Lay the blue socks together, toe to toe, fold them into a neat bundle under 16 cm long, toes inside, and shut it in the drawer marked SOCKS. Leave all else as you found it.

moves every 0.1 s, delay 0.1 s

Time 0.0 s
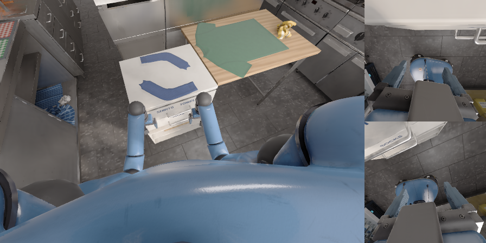C564 R526686340500600500599500517094e547652267 L446688330500600500598500517094e444652253

hold
R500497500 L500498500
R500492500e500492500 L500492500e500492500
R500485500e500483500 L500484500e500483500
R500478500e500479500 L500478500e500479500
R500474499e500479502 L500474499e500479501
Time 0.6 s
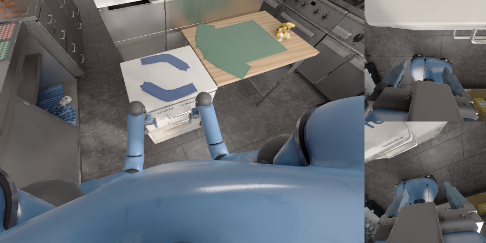C564 R526686340500600500599500517094e547654267 L446688330500600500598500517094e444653253

R500474500e500479501 L500474500e500479501
R500478500e500479500 L500478500e500479501
R500480500e500480500 L500480500e500480500
R500481500e500480500 L500481500e500480500
R500481500e500480500 L500481500e500480500
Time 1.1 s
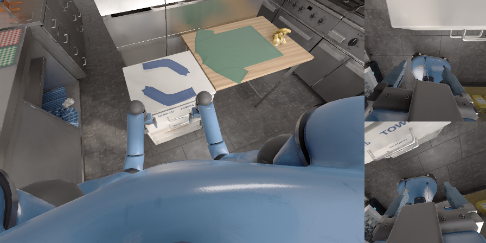C564 R526684340500600500599500517094e547654268 L446686330500600500598500517094e444653253

R500480500e500480500 L500480499e500480499
R500480499e500480499 L500480499e500480499
R500484499e501480498 L500484500e500480499
R500491500e501485498 L500491500e500485498
hold
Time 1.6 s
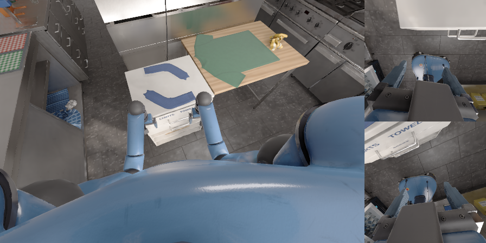C564 R526686340500600500599500517094e547653268 L446688330500600500598500517094e444652253

hold
hold
hold
hold
R504498498503500501494 L496498496502500500495
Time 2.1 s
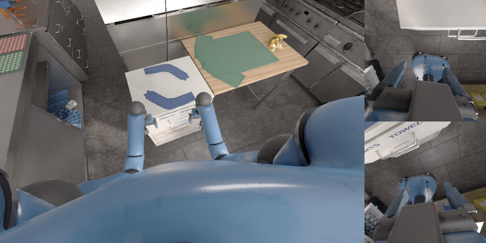C564 R526686340500600500599500517094e547652267 L446688330500600500598500517094e444652253

R508497495506500502478 L491497491504500500480
R515495491507500501500 L484494483507500500500
R520494489507500501462 L477491476508500501461
R523493488506500501500 L471490472507499502500
R524493487505499500464 L468490470505499502475
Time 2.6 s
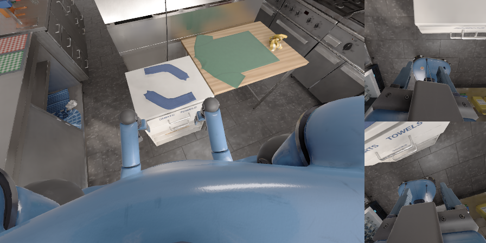C564 R534684337498599511599501517068e550653258 L437685321499599510598499517057e444653242

R524493488 L469491471502500502500
R522494489500500499487 L473492475500500502494
R517496492 L481494482
R511497495500500499500 L489496489
L494498495
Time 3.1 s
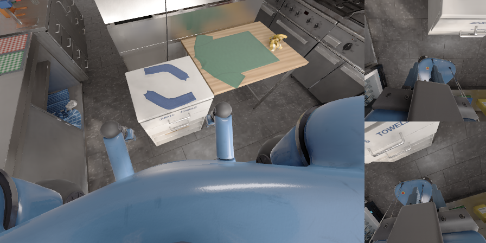C564 R545681330498599514598499518034e551653248 L423681308497599514598501518034e447653229

R501499499500500499500 L498500499499500501500
R500500500 L500500500
hold
hold
B503496501
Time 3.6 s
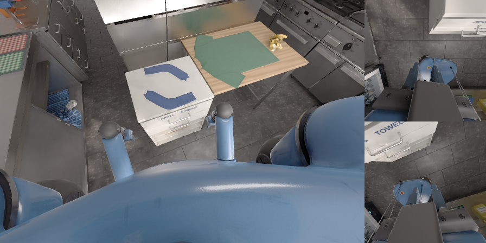C564 R545681330499599514598498518034e551653248 L423681308496599513598502518034e447653229

B508488504
B514479507
B519472509
B524465511
B529458513
